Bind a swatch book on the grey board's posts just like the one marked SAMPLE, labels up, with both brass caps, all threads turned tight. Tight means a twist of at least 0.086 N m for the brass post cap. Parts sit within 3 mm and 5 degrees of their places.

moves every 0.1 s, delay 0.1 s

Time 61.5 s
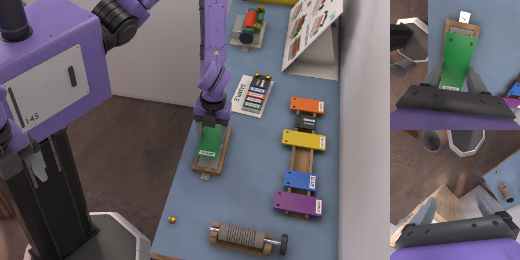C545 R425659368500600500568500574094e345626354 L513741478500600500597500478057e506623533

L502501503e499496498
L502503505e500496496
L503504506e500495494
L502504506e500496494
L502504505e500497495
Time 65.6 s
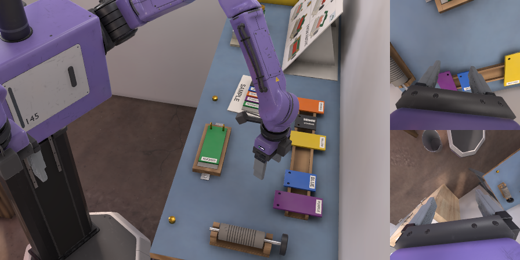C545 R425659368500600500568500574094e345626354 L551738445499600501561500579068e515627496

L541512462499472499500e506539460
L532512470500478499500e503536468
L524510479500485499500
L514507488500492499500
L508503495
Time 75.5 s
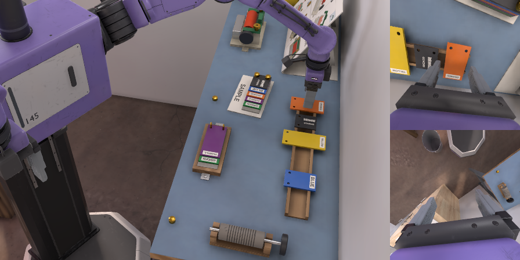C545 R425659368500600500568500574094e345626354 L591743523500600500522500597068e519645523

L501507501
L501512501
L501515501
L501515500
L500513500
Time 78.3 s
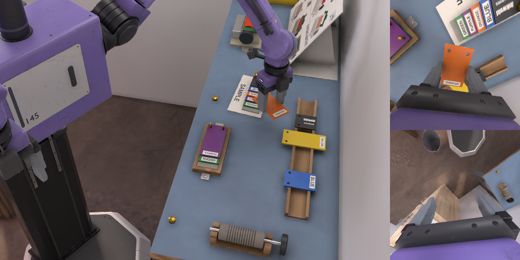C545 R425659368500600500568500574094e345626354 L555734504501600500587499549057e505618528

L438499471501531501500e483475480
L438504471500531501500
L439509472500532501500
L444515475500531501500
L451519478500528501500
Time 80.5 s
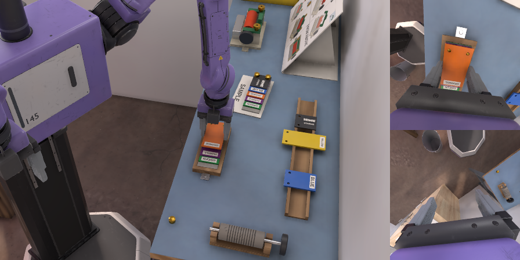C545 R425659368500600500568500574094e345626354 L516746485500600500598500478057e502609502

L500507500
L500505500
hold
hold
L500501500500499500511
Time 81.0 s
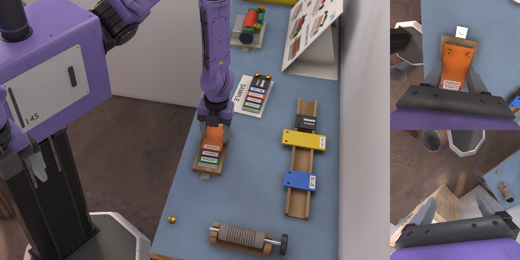C545 R425659368500600500568500574094e345626354 L516748485500600500598500478057e504611499

hold
hold
hold
L500498500
L500492501
L501485500500497500500
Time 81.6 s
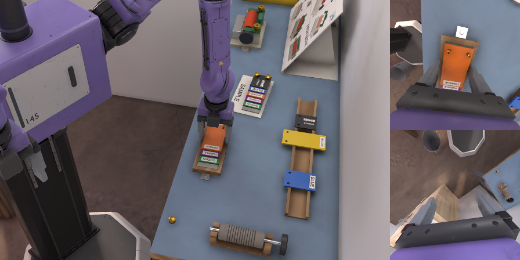C545 R425659368500600500568500574094e345626354 L516748485500600500598500479068e504611499

L503480498500491500500
L509478493500482500500
L521478485500472500500
L534480476500465500500
L545484469500461500500
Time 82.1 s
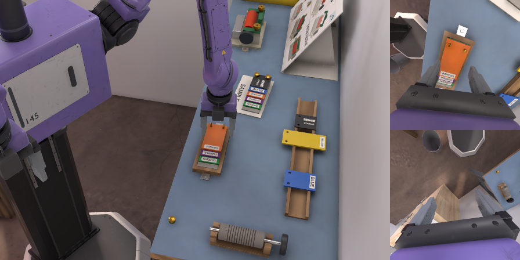C545 R425659368500600500568500574094e345626354 L519740483500600500600500497068e499607505

L551489465500460500500
L554495463500460500500
L555500462500461500500e519522473
L554504463500461500500
L554507463500462500500
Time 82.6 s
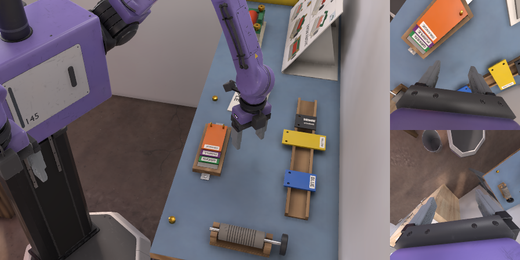C545 R425659368500600500568500574094e345626354 L541736469500600501584500554068e504611498

L554509464499462499500
L553512464499464499500
L549513467499466499500
L543514471500471499500
L532512479500479499500
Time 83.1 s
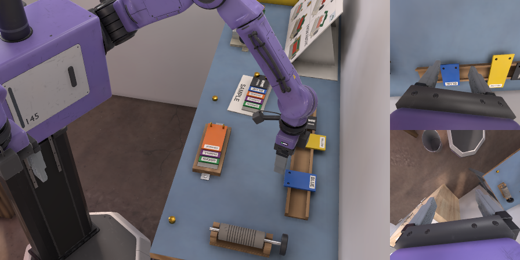C545 R425659368500600500568500574094e345626354 L564740453499600500542500591068e512627483

L521509487500487499500
L511505494
hold
hold
hold
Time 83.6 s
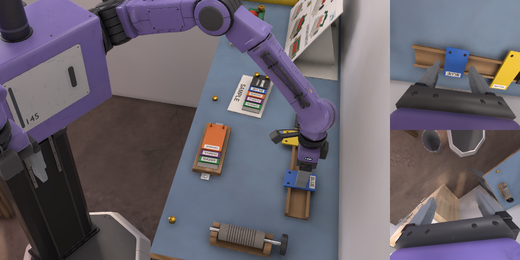C545 R425659368500600500568500574094e345626354 L573744447499600501522500598068e514637477

hold
L501505501
L501510501
L501514501
L500515501
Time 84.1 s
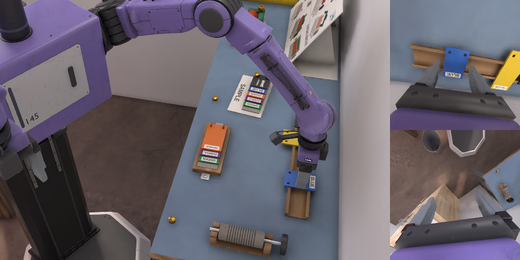C545 R425659368500600500568500574094e345626354 L573746447500600500522500597068e515638477

L500514501
L500511500
L500507500
hold
hold
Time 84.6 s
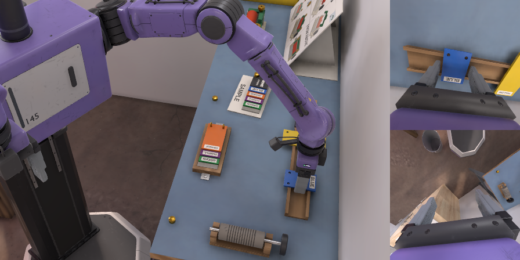C545 R425659368500600500568500574094e345626354 L574751447500600500522500597068e516642477

L500500500500500500482
L500500500
hold
hold
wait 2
L500493500500501500490
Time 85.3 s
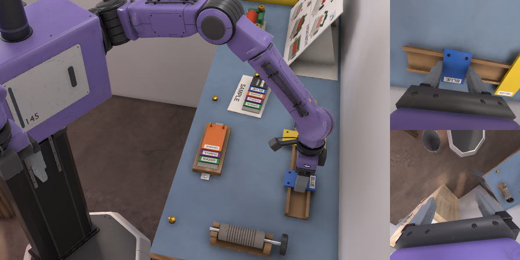C545 R425659368500600500568500574094e345626354 L574751447500600500522500597057e516642477

L499487501500504500500
L495482504500511500500
L488481509500519500500
L475481518500528500500
L463480527500534500500
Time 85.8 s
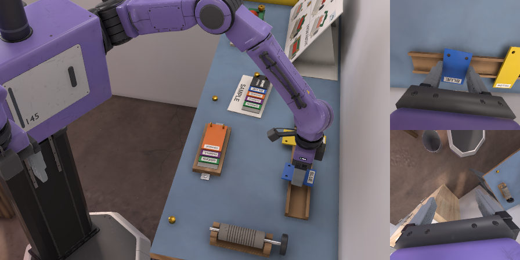C545 R425659368500600500568500574094e345626354 L571745449500600500537500593057e515637479

L453481533500538500500
L448483537500538500500
L446485538501537501500
L445487539501536501500
L445490539501536501500e480471539
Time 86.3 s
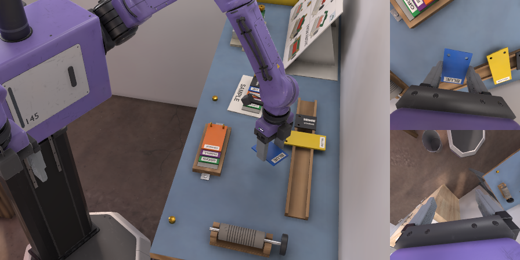C545 R425659368500600500568500574094e345626354 L551737464501600500580499559057e508618493

L445493539501537501500
L446499539501538501500
L447505539501538501500
L452512535501536501500
L459516529501531500500
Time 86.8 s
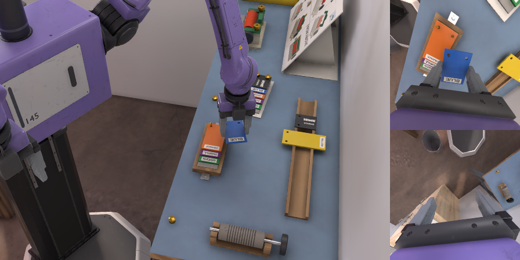C545 R425659368500600500568500574094e345626354 L527736480500600500600500507057e500607508

L471516521500523500500
L481513514500515500500
L490507507
hold
hold
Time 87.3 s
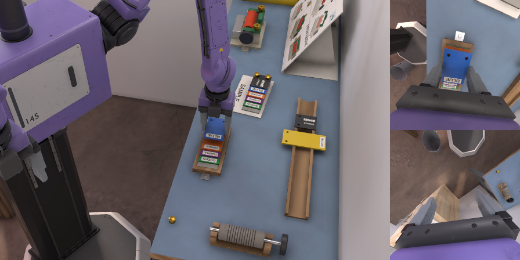C545 R425659368500600500568500574094e345626354 L517742488500600500598500479057e499607508

hold
L500500500
L500503500
L500505500
L500507500500501500500
L501507500
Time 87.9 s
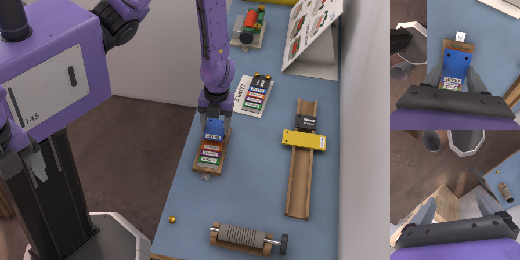C545 R425659368500600500568500574094e345626354 L516743488500600500598500479057e500607506

L500507500
L500506500500500500500
L500506500
L500507500
L500506500
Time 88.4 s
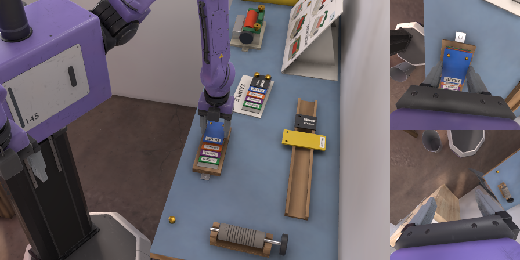C545 R425659368500600500568500574094e345626354 L517746488500600500598500478057e502609503

hold
L500501500
hold
hold
L500501500500500500511
hold
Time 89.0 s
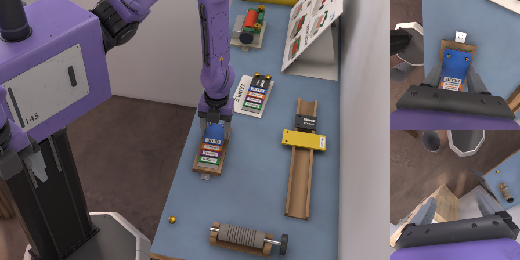C545 R425659368500600500568500574094e345626354 L516747488500600500598500478057e503610501

hold
hold
L500497500
L500491500500498500500
L502485501500494500500
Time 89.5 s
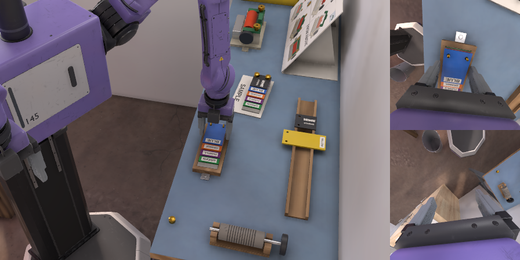C545 R425659368500600500568500574094e345626354 L517747488500600500598500478068e503610501

L508480503500485500500
L519479505500476500500
L535479508500467500500
L549482511500462500500
L559488513500460501500e507510521
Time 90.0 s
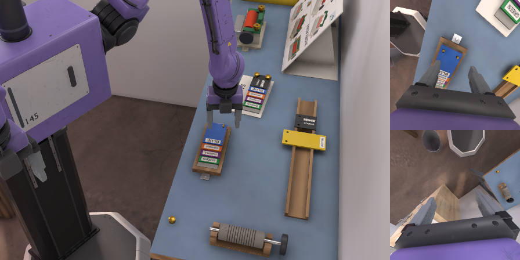C545 R425659368500600500568500574094e345626354 L524738490501600500600499509068e498606510

L563494514500461500500e514516514
L564499515500462500500e519520507
L565502515500463500500
L564505514500463500500
L564507514500464499500
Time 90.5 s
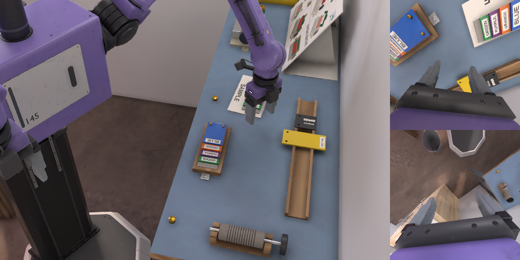C545 R425659368501600500568500574094e345626354 L552736496499600500577501563068e504613516

L564510514500464499500
L562511514500466499500
L557513513500469499500
L548512511500474499500
L536511508500481499500
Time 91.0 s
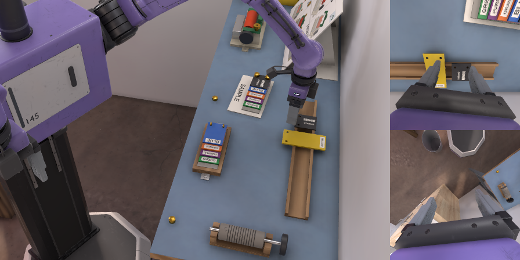C545 R425659368500600500568500574094e345626354 L579741502499600500536500593068e515629512

L523507505500489499500
L511504502
hold
hold
hold
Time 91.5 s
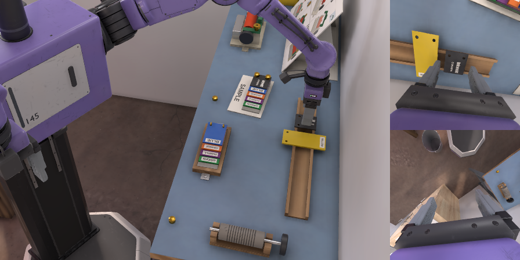C545 R425659368500600500568500574094e345626354 L586743504500600500523500597068e520638510

hold
L501506500
L501511501
L501515501501499500500
L501515500
L501513500
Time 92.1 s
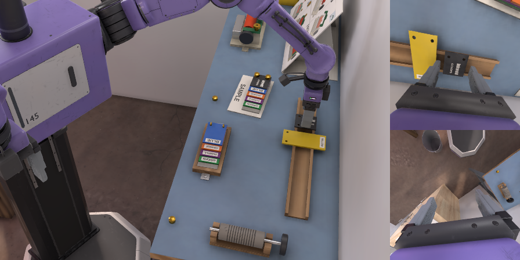C545 R425659368500600500568500574094e345626354 L587746504500600500523500597068e520640510

L500511500
L500507500
hold
hold
L500500500499500500482
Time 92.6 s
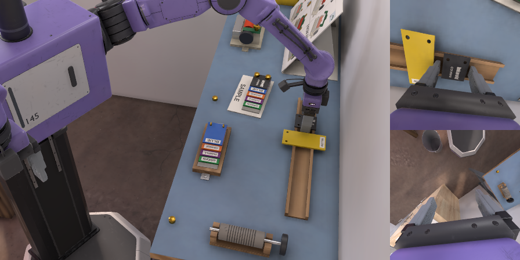C545 R425659368500600500568500574094e345626354 L587751504500600501522499598068e521644509

hold
hold
hold
hold
hold
L499493500500502500490
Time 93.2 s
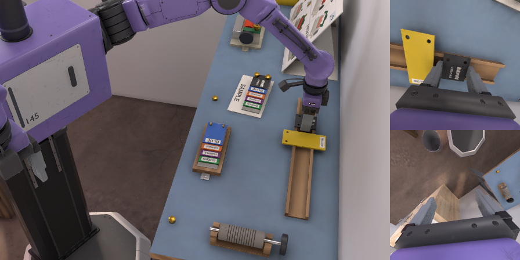C545 R425659368500600500568500574094e345626354 L587751504500600500522500598057e521644510

L498487500500504500500
L493481498500511500500
L485481497501519500500
L469480494501529500500
L454481491501535500500
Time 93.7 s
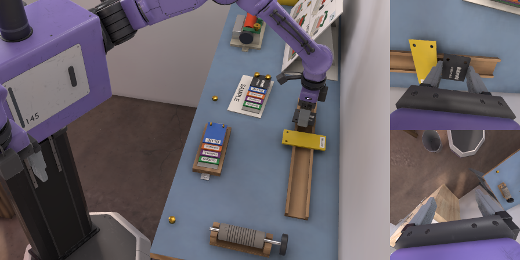C545 R425659368500600500568500574094e345626354 L584745503500600500537500593057e519638511

L442482489500537500500
L436483488500538501500
L434485488500537501500e472462514
L434487487501537501500e472466512
L434490487501536501500e473470509
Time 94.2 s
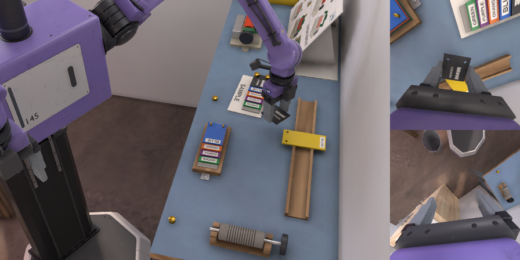C545 R425659368500600500568500574094e345626354 L559737499501600500581499559057e509619517

L434493487501536501500e475474504
L433498487500537501500e478478500
L434505488500538501500e484483494
L441512489500536501500e492490488
L450517491500532501500
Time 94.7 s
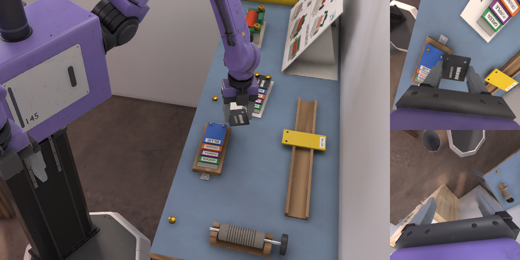C545 R425659368500600500568500574094e345626354 L530736493501600500600499507057e498608518

L464517493500524501500
L476513495500515501500
L487508497500507500500
L494503499500503500500
hold
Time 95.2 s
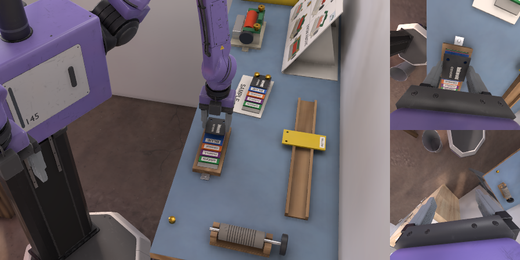C545 R425659368500600500568500574094e345626354 L517742490500600500598500479057e499607510

hold
hold
hold
L501502500
L501505500
L501507500
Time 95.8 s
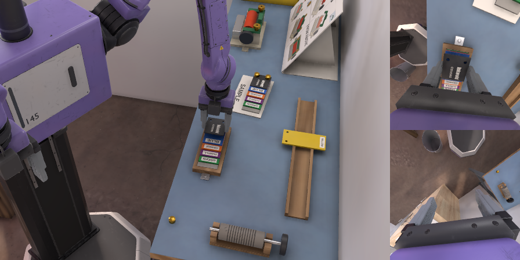C545 R425659368500600500568500574094e345626354 L517742490500600500598500478057e499607509

L501507500
L500507500
L500507500
L499506500
hold
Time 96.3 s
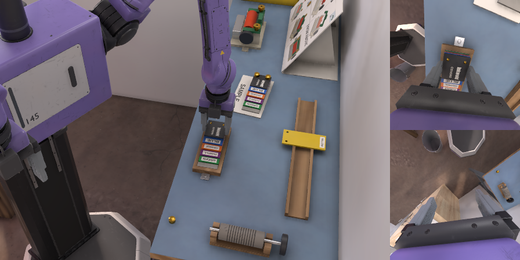C545 R425659368500600500568500574094e345626354 L517745490500600500598500478057e502609506

hold
L500500500
hold
hold
hold
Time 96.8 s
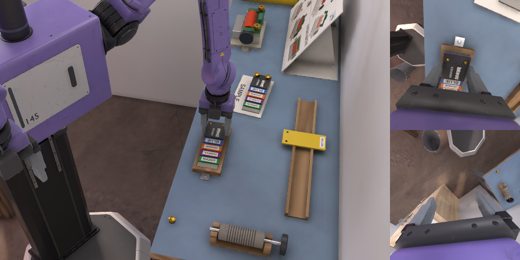C545 R425659368500600500568500574094e345626354 L517746490500600500598500478057e502610505

hold
hold
L500500500500500500511
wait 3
L500497500500499500500
L500492501500498500500
L500487502500493500500
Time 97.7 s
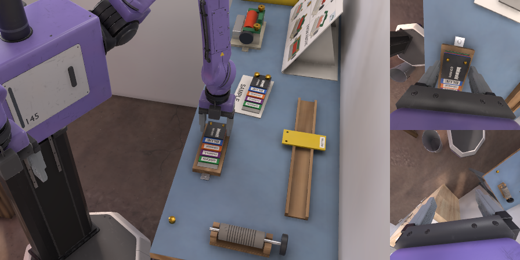C545 R425659368500600500568500574094e345626354 L517746490500600500598500478068e502609505

L500484506500485500500
L500483514500474500500
L501483525500463500500
L501486536500456500466
L501489544500453500500
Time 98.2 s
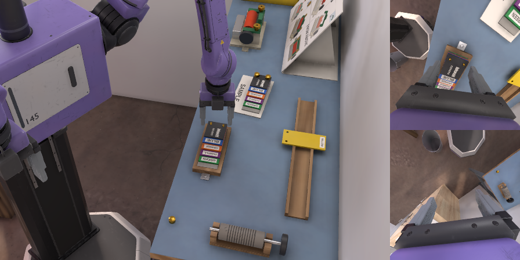C545 R425659368500600500568500574094e345626354 L517739494500600500600500506068e496605511

L500495548500452501500
L500501551500451501500
L500508552500451501500
L501514552500451500500
L500517549501454500500
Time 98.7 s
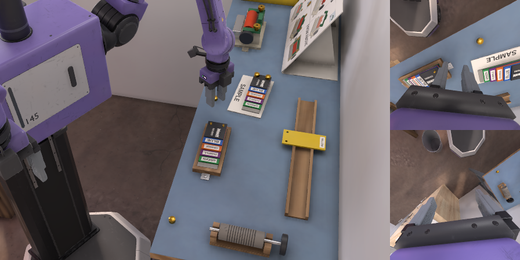C545 R425659368500600500568500574094e345626354 L517737515500600499570501571034e491603521

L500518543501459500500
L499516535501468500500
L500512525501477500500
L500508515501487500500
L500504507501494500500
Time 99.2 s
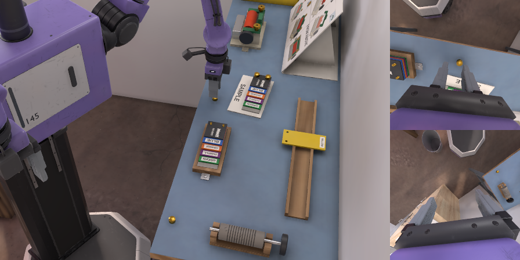C545 R425659368500600500568500574094e345626354 L517744533500600499519501598034e494609529

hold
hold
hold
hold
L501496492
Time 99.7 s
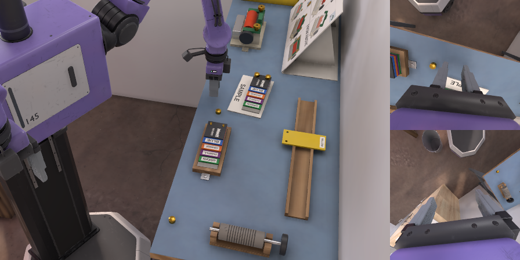C545 R425659368500600500568500574094e345626354 L517745535500600500514500599034e495610529

L503493484
L505492471
L506495464
L505501465
L505507473499500500500
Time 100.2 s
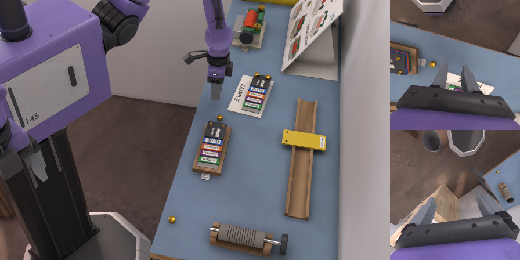C545 R425659368500600500568500574094e345626354 L519743526500600501514499599034e496607523

L503507484
hold
L500501499
hold
hold
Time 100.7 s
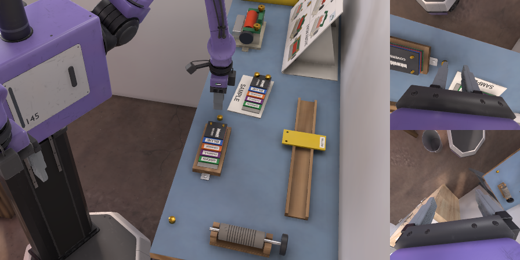C545 R425659368500600500568500574094e345626354 L520745519500600500514500599034e499609518

L500498496
L500497492
L501496487
L500498483
L500501483
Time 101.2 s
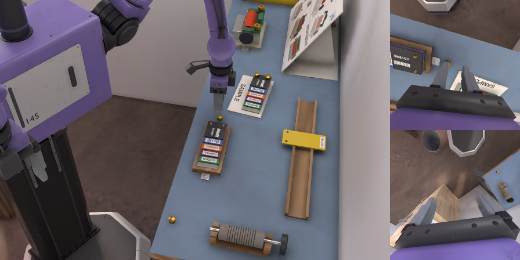C545 R425659368500600500568500574094e345626354 L520744517500600500514500599034e499608517

L500504487
L500504493
hold
hold
hold
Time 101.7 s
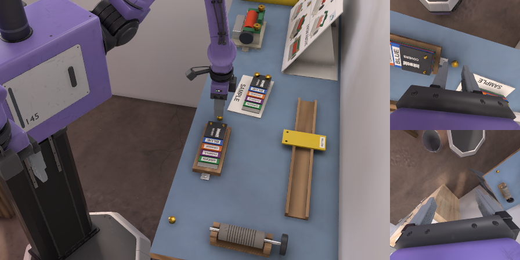C545 R425659368500600500568500574094e345626354 L520745512500600500514500599034e500609512

hold
L502506500
L503513500
L503518500
L503518500
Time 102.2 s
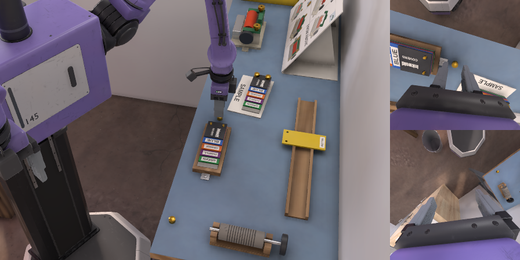C545 R425659368500600500568500574094e345626354 L521747512500600500514500599034e502610513

L501516500
L500513500
L499508500
hold
L499503500501500500476
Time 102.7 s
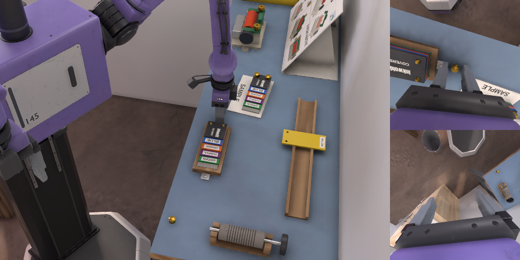C545 R425659368500600500568500574094e345626354 L521753512500600500514500599034e507615512

hold
hold
L500502500500500500500
hold
hold
